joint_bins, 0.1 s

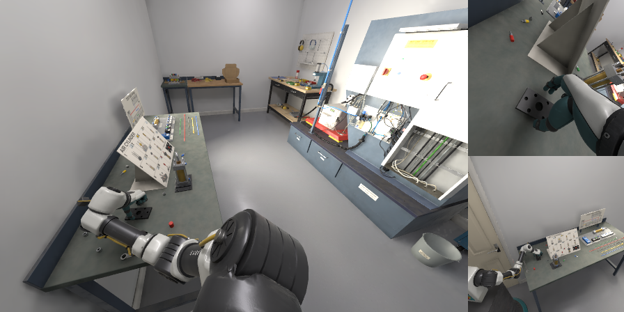R joints 33 9 70 -26 -86 64, 560 -398 897, 0 0 -100, 35 -94 0, 70, tips 15 4 124, 24 90 126, 6 89 125, -10 40 66, -21 39 60. Torso joints 391. Base. Head -74 35. Camera 23 -89 1510, 21 -79 -58, -96 -27 1

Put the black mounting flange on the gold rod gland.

127 128 125 128 131 130 187 128 128 128 128 128 128 128 128 128 128 128 128 128 128 128 128 128 128 128 128 128
